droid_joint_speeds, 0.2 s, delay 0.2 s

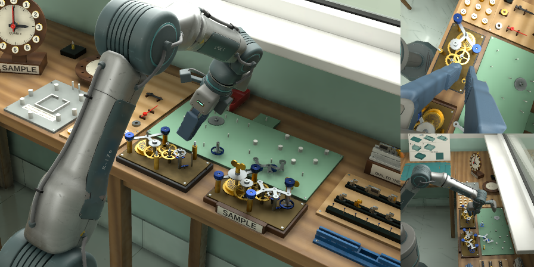R joints 15 31 91 25 67 72, 593 -48 73, -1 41 -91, 99 -14 -7, 14. Torso joints 25. Base. Camera -617 -439 934, 79 24 -56, 32 -95 5

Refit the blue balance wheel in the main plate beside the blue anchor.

[-0.22, -0.03, -0.03, -0.73, -0.15, -0.21, 0.85, 0.000, 0.000, 0.000, 0.00]
